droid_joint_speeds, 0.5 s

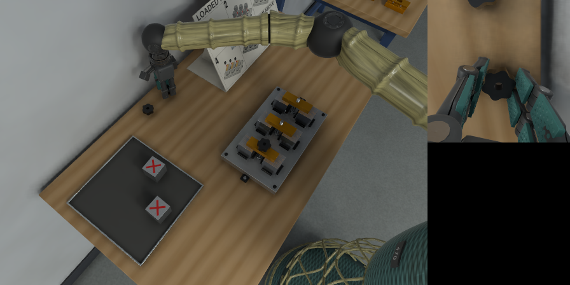R joints 91 23 76 53 -82 -79 -33, 992 -192 6, 0 -1 -100, 88 -47 0, 37. Torso joints 623. Base. Camera 497 288 855, 24 -40 -88, -84 -55 2

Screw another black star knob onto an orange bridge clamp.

[0.07, 0.08, -0.01, 0.16, 0.03, -0.02, -0.07, 0.78, 0.000, 0.000, 0.000, 0.000]
